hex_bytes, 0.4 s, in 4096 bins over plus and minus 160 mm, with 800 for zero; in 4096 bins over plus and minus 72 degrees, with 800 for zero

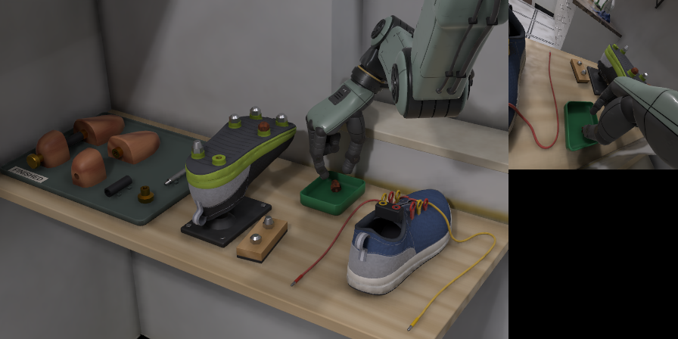R 123 781 1400, 0 100 0, -95 0 -32, 15, tips 19 33 149, 20 79 150, 8 53 82, -13 50 73. Camera 1647, -2 49 87, 100 4 0

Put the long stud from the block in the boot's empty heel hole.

7FD8087D4800800800E1D7FE80D8008008008007F48078238017EC83E
